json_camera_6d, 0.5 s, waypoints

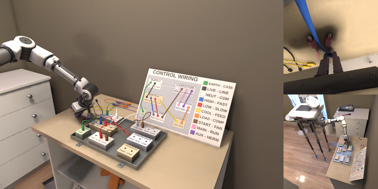R -359 114 1101, -48 57 67, -64 30 -71, 12. Base. Camera 560, 1 -92 -39
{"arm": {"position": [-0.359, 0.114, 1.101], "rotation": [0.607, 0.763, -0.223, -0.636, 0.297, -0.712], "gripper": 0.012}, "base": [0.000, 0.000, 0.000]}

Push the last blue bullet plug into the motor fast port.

{"arm": {"position": [-0.340, -0.010, 1.014], "rotation": [0.797, 0.575, -0.184, -0.444, 0.350, -0.825], "gripper": 0.000}, "base": [0.000, 0.000, 0.000]}
